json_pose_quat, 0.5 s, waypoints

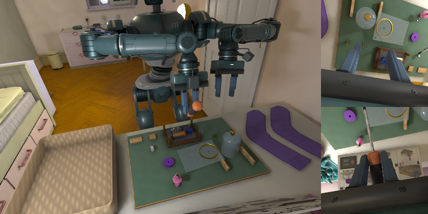R 533 -15 253, 30 -4 -95, 1 100 -4, 23. L 466 148 248, 31 -15 -94, 0 -99 15, 47. Base. Camera 993 -201 590, -82 15 -55, 23 97 -7
{"right": {"position": [0.533, -0.015, 0.253], "rotation": [0.151, 0.001, 0.988, -0.018], "gripper": 0.023}, "left": {"position": [0.466, 0.148, 0.248], "rotation": [0.077, 0.984, 0.012, 0.159], "gripper": 0.047}, "base": [0.000, 0.000, 0.000]}

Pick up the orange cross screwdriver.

{"right": {"position": [0.450, -0.060, 0.275], "rotation": [0.302, -0.280, 0.911, 0.019], "gripper": 0.013}, "left": {"position": [0.445, 0.053, 0.309], "rotation": [0.109, 0.980, 0.160, 0.056]}}
